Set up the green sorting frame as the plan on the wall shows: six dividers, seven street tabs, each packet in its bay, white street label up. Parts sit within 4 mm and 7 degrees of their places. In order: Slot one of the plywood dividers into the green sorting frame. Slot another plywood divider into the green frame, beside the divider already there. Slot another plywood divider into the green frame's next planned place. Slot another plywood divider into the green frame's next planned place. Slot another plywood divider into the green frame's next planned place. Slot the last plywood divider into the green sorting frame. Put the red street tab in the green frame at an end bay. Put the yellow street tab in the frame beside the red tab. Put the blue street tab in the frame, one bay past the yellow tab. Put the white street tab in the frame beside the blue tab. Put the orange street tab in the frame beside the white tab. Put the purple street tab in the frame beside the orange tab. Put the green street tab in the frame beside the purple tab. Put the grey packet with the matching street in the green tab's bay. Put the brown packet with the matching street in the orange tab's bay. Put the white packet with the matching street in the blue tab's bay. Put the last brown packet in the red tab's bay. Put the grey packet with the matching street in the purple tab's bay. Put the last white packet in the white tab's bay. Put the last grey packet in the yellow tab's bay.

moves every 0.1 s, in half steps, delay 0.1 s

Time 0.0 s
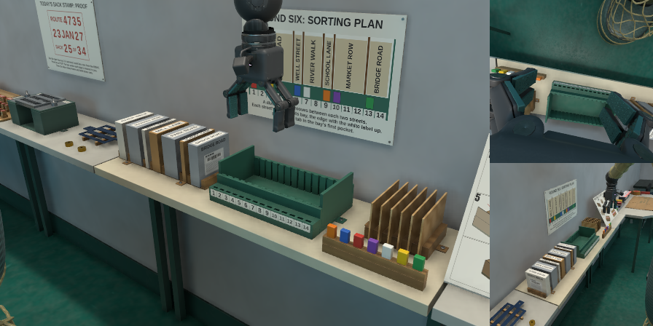C524 R504570464499600500429500571112e397459467

hold
B502500496
B507500484
B514500468
R503502497 B521499454
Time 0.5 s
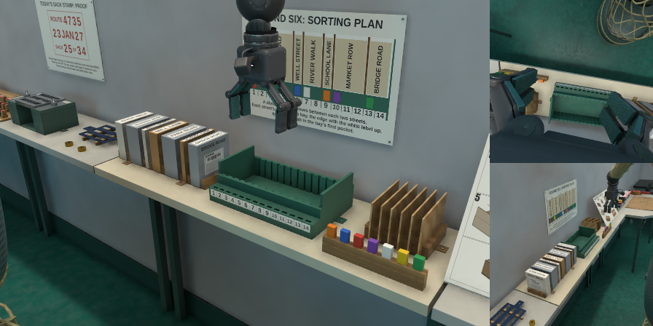C524 R507570457500600500433500574112e400459465

B527499443
R501500497 B530498436
B532498431
B532498431
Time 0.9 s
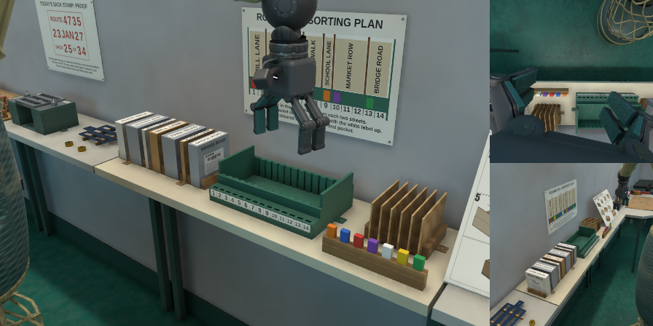C524 R517570433499600500446500584112e410459460

R500500500 B530498436
B527499443
B522499454
B515499467
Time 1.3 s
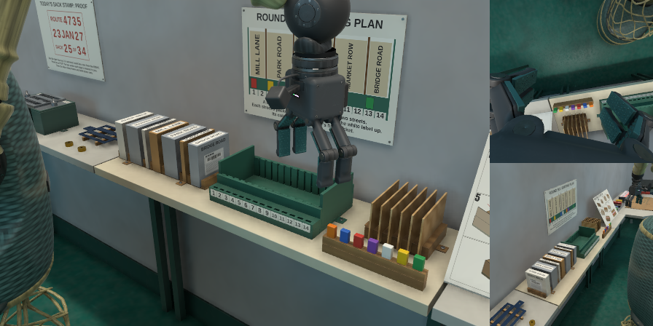C524 R523570403499600500464499593112e425458449

R497498503 B509500482
hold
R500498506
hold
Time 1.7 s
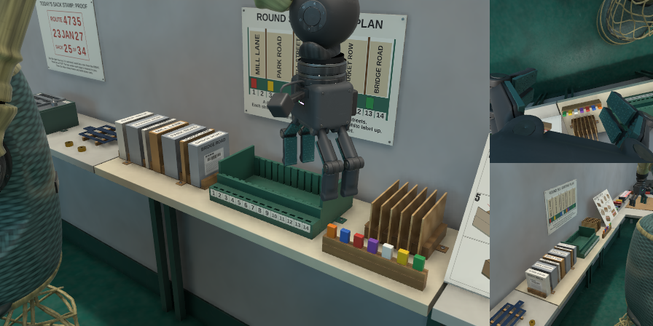C524 R523570399499600500467500594112e427459448

hold
R501500502500500500460
R505502511500498500460
R513508521500496500460
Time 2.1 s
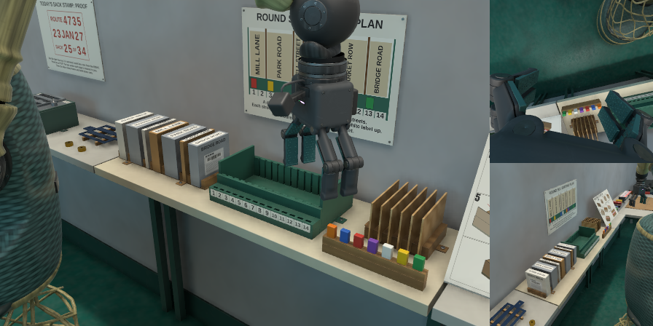C524 R524570400499600500466500594089e427459448

R524516538500492500460
R536522556500490500460
R546528574500486500460e530522526
R552532584500484500479e534526529
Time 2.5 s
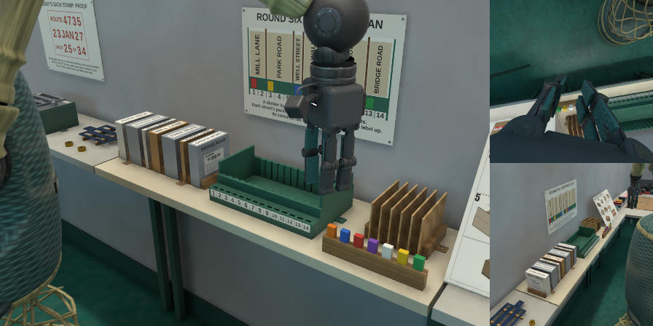C524 R531575411499600500459500591016e432462452

R555536585500484500500e536526520
R555536585502484499500e536516492
R555534585502482499500e537516491
R555532585502482499500
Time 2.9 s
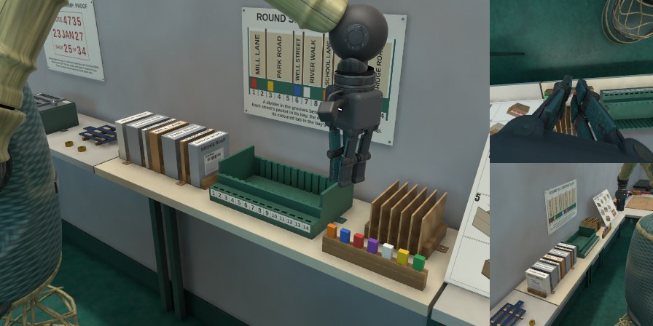C524 R543583430499600500448500585010e441467453

R556534587501484497500
R554534588501484497500e546526496
R554534588502484499500e549528493
R557532585502484499500
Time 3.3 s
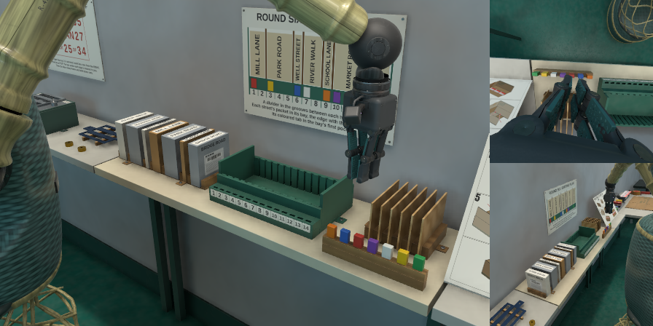C524 R554589447499600500438500579010e448472455

R555534585502484499500
R554534588501482497500
R553538582501484497500
R550544579502484499500
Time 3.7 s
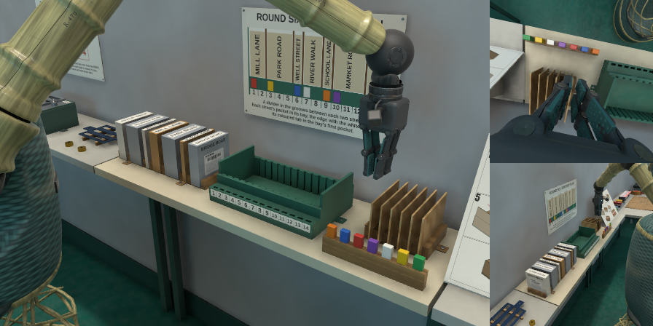C524 R566597465499600500429500570010e459482459

R544548569500486500500e541556526
R534548551501490497500e534550525
R519540529501494497500
R507528512
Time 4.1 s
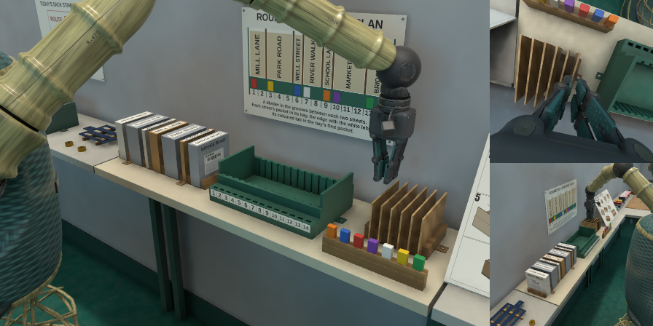C524 R575608479499600499423499563010e469495465

R502514504
hold
hold
hold
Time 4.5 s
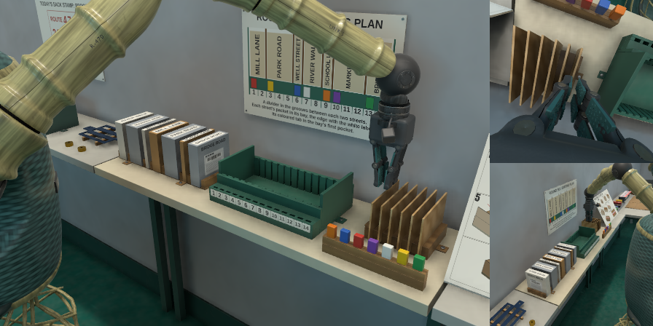C524 R575610479499600500423500563010e470496465

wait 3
R502506499
R502512499
R502522499
R500528500
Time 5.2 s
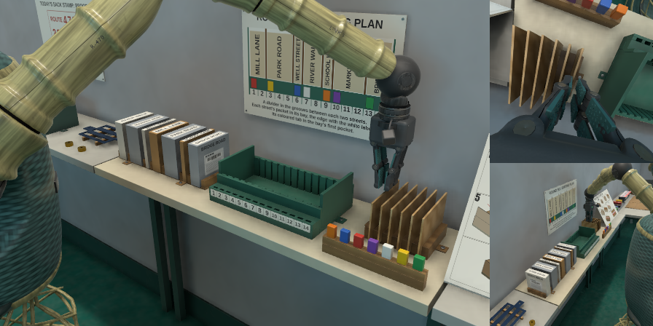C524 R575611479499600500423500563010e470497465

R500528500
R500522500
R498514501
hold
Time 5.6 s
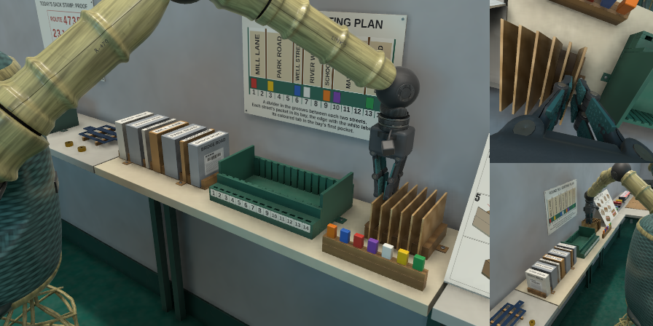C524 R575618479499600500423500563010e472500465

hold
R500498500500500500490
hold
hold
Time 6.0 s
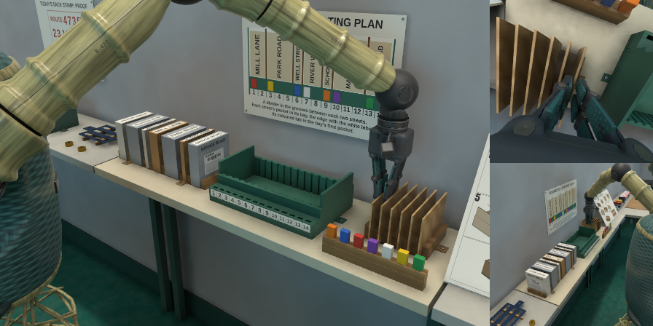C524 R575618479499600500423500563004e472500465

hold
R500498500
R500488500
R500474500
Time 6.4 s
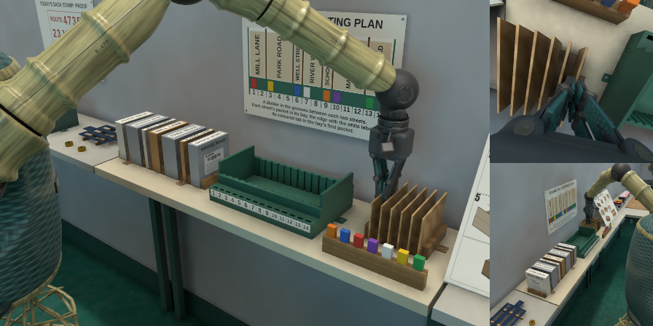C524 R575618479499600500423500563003e472499465

R498450501
R496428502
R485416511e471460488
R469418524e463452485
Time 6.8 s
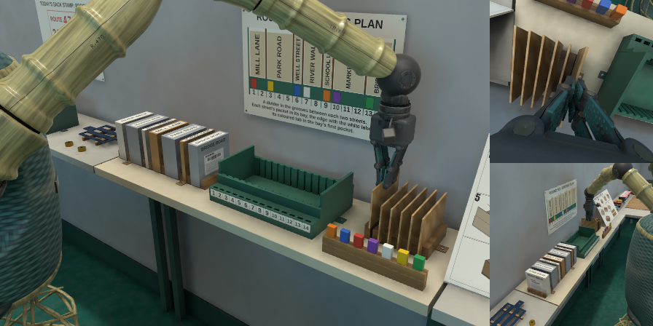C524 R575605479500600500423500563003e467493463

R445434540499500503500e456448488
R426456552e451450492
R417476560e453454491
R414490564499500503500e458460487
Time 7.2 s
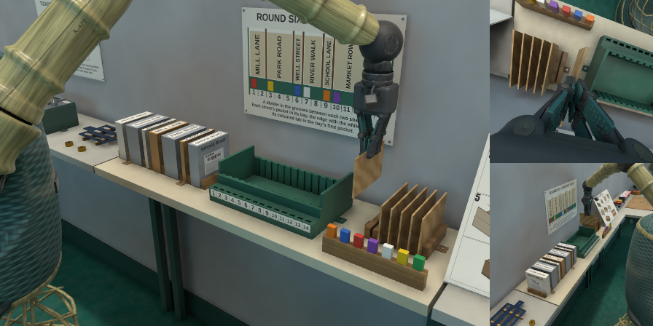C524 R562593489499600499422500563003e457481461

R412496565499500503500e463466489
R411498563499500503500e467470488
R411500563499500503500e472472485
R412500565499500503500e472478494
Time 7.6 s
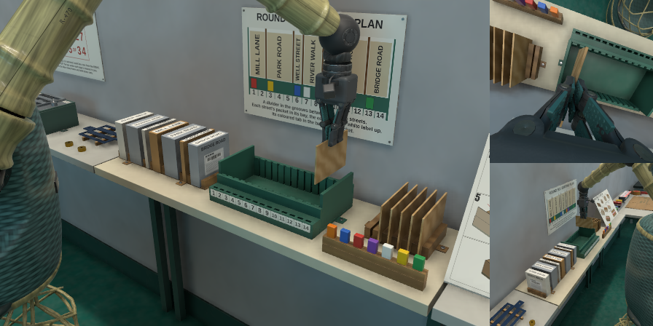C524 R543592503498600498422500563003e448474459

R414498564499500503500e473480498
R411500563499500503500e476484495
R411498563499500503500e481486491
R413500562e489490489
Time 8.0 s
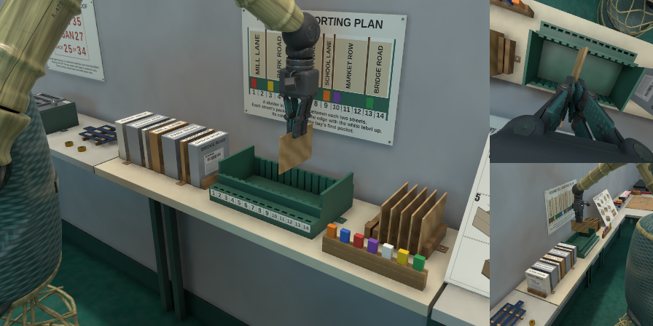C524 R523592517497600496422500563003e442470458

R414500564499500503500e492490492
R415506561e500496496
R427518554e500502506
R445530540500500504500e508510510
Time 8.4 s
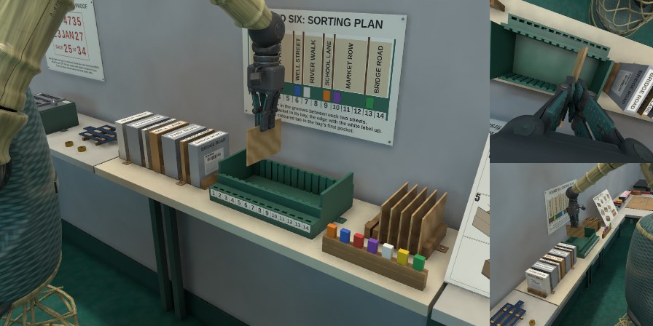C524 R505593530497600495422501563003e440469459

R470534521e520514502
R490526508e522510495
R498514501e515506494
Re506502498
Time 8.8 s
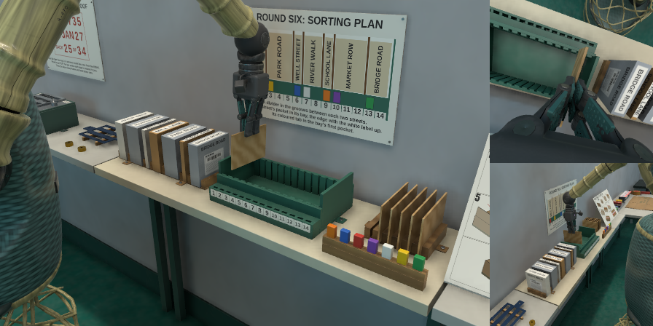C524 R499599534495600495422499563003e444472459

hold
hold
hold
hold
hold
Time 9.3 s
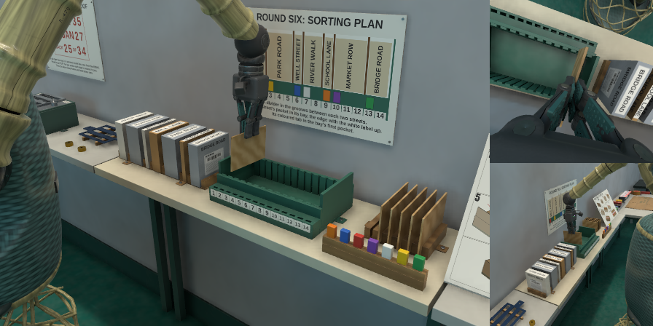C524 R499600534495600495422499563003e444472459

R502504499
R504510498
R504516500502500499500
R501518502
R501514502
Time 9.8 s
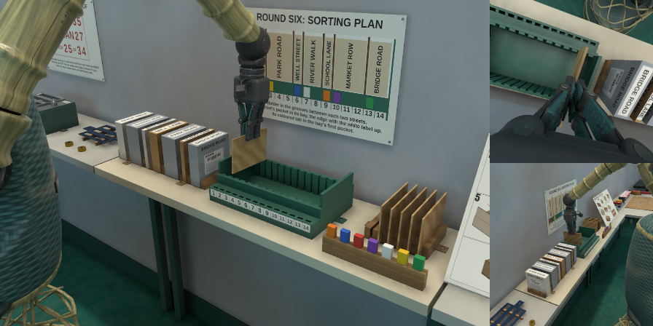C524 R500602534495600496422499563003e445473460

R501510502501500497500
R499512498507500495500
R495520493508500492500
R495532493507500495500
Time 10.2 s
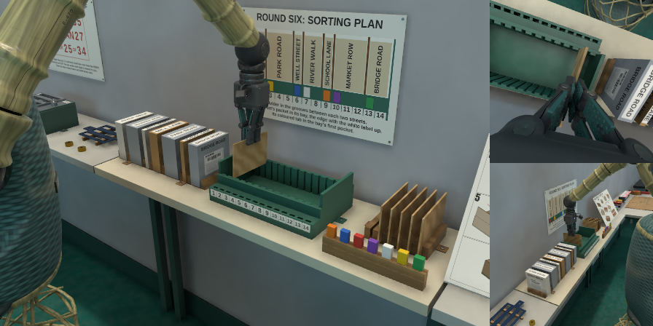C524 R500605534498600499422499563003e445472459

R497544497
R497546499
R497538499
R500524500
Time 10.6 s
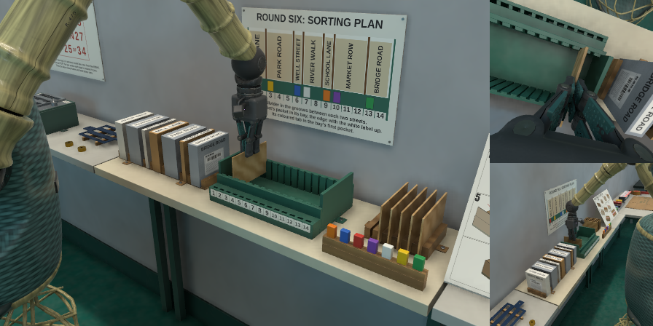C524 R499614533499600500422499563003e448476462

R500514500
hold
hold
hold
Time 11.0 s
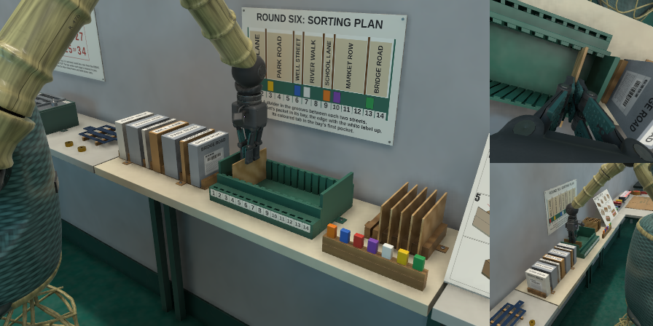C524 R499617533499600500422499563003e448476463

R500500500500500500510
R500500500500500500504
hold
hold
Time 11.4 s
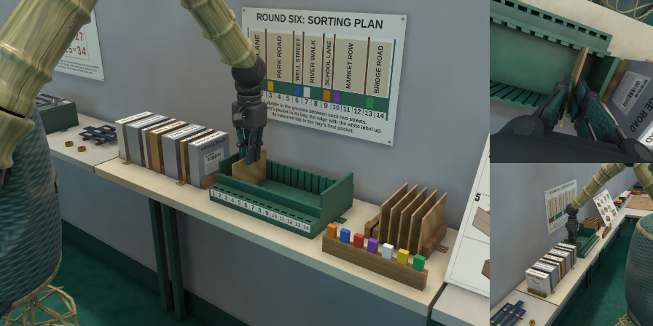C524 R499617533499600500422499563010e448476463

R500494500
R500482500
R500472500
R499466498
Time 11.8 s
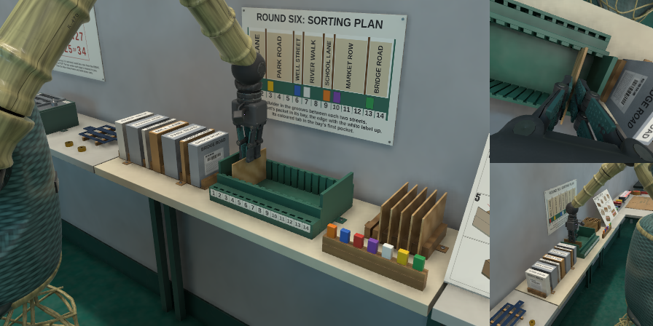C524 R499614533499600500422499563010e447475462

R508472494
R525482483
R545494468
R565498453
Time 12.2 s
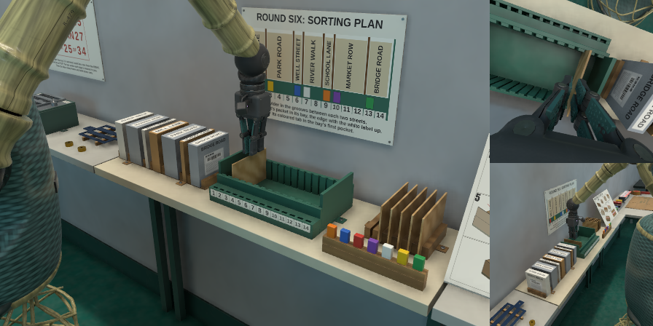C524 R505610530499600500422499563010e449474457

R578500444
R587500438
R589500437
R589500437
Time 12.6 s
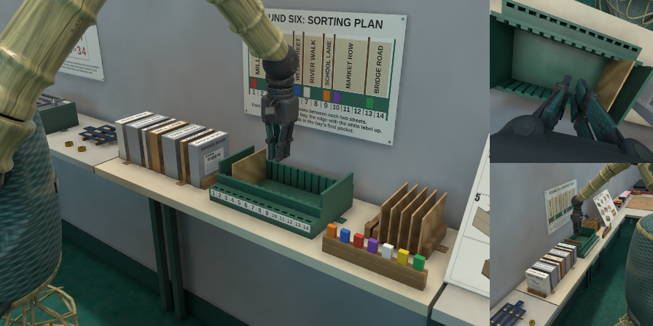C524 R523610517499600501422499563010e459477448

R588500435
R588500435
R590500435499502498500
R589500437
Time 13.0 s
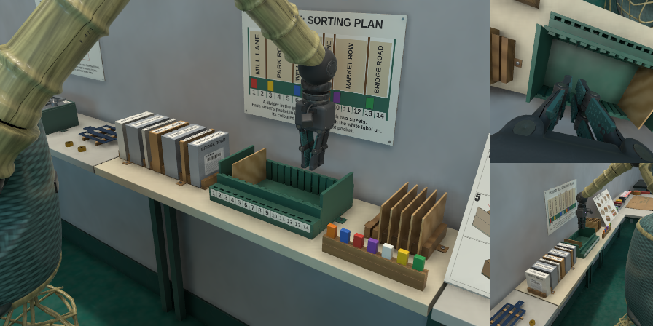C524 R542610502499600501423499563010e469482439

R587500438
R587500438e543532458
R588500435
R589500437
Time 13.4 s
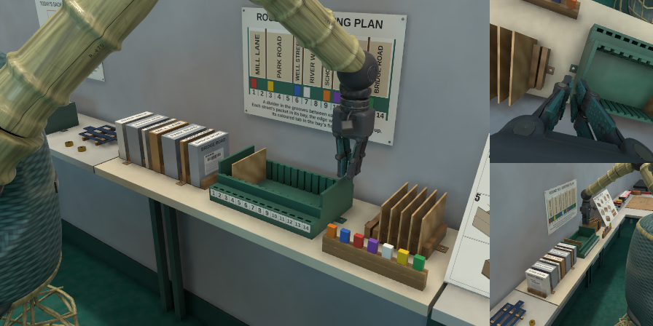C524 R562610489499600501423499564010e479489430

R582500442
R572500449
R553502461
R533506475499500498500
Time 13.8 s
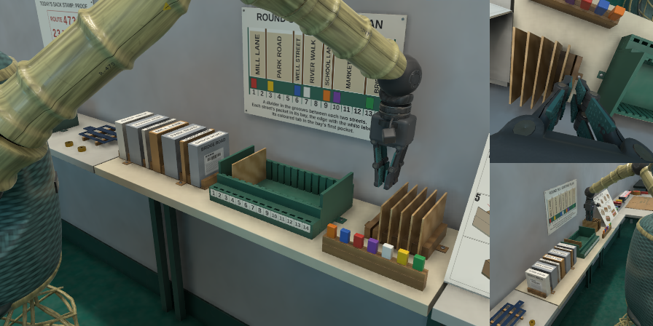C524 R578610477499600501423499564010e486496424

R515508489
R506502498
hold
hold
hold
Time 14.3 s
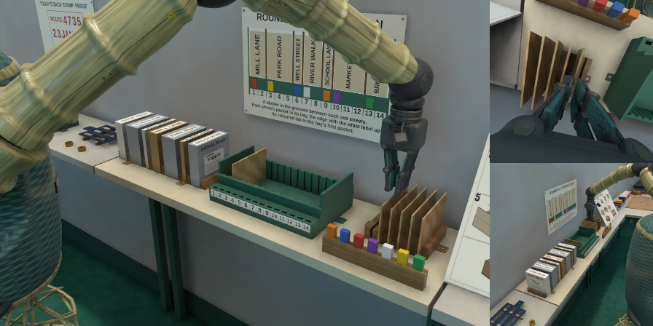C524 R580611476499600500423499564010e487498424

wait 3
R501504502
R499512503
R499522503
R498526501
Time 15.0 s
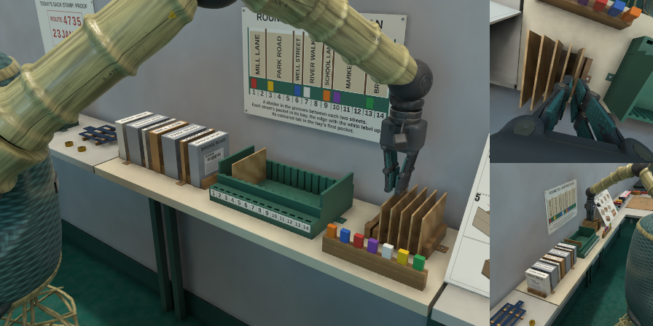C524 R580613476499600500423499564010e488499424

R500524500
R500518500
hold
hold
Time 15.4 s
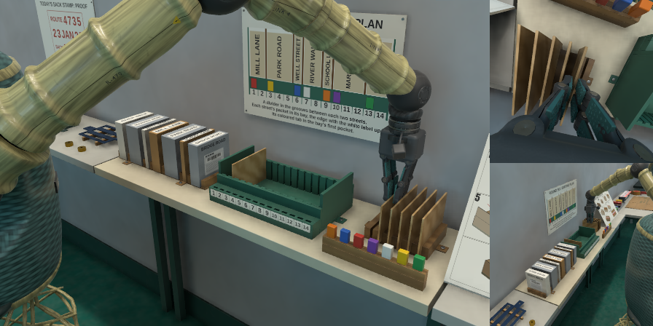C524 R580618476499600500423499564010e489500425

R500498500500500500490
hold
hold
hold
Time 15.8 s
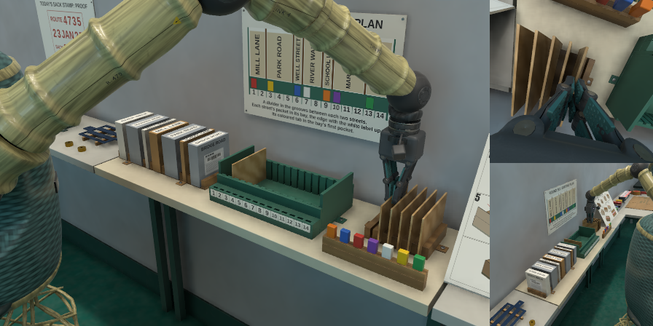C524 R580618476499600500423499564003e489500425

R498498501
R498488501
R501474502
R501448502
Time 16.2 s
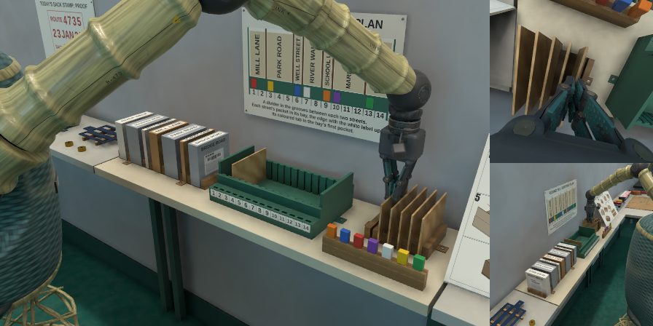C524 R580615476499600500423499564003e488499424

R496426502
R483414511
R467416525498500501500
R443434541
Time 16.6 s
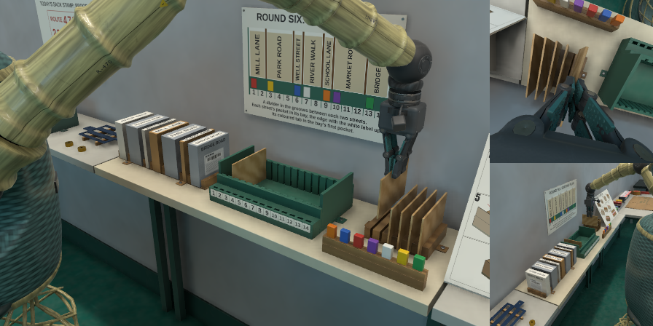C524 R576598478499600500423500564003e481491424

R427456554e455454517
R417476560497500503500e458460524
R413488562
R412496565
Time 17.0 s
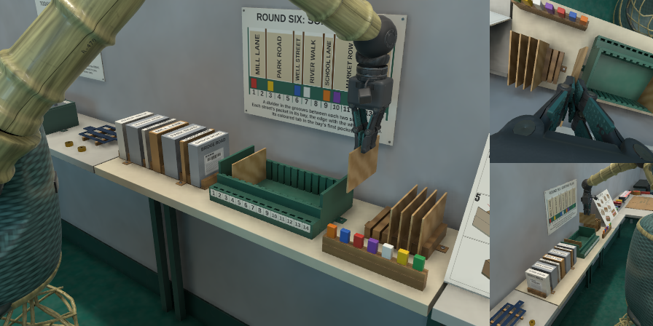C524 R559592491499600498423500564003e472481430

R408500564499500503500
R409498564
R412500565499500503500
R410500565497500503500
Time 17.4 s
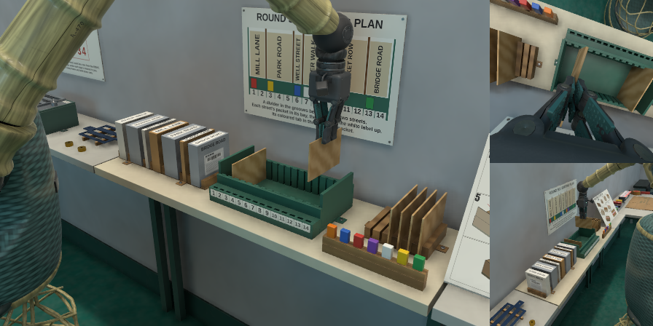C524 R539592505498600497423500564003e461475438

R411500563
R411500563499500503500
R415506561499500503500
R430524551
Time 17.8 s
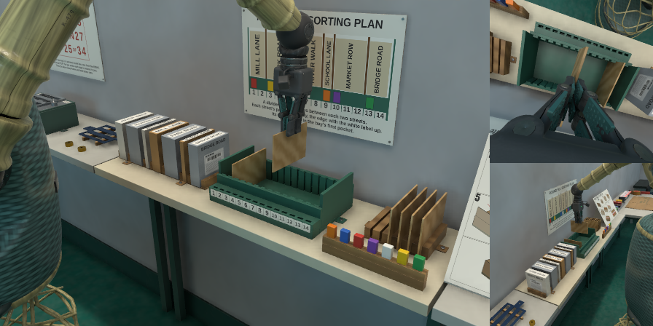C524 R520592519497600496423500564003e451471448

R446538537499498503500
R472536520
R490526506
R498514501
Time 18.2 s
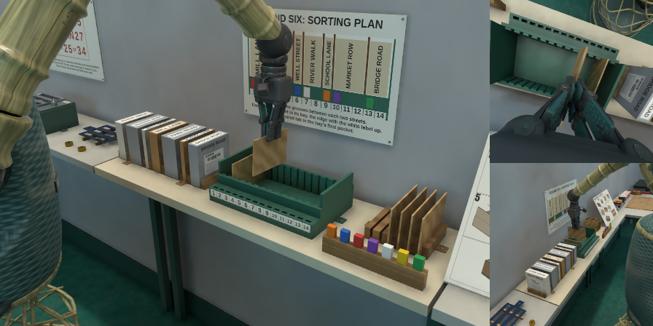C524 R513599524496600495422500563003e450472453

R500506500
hold
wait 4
R498502501
R498506501
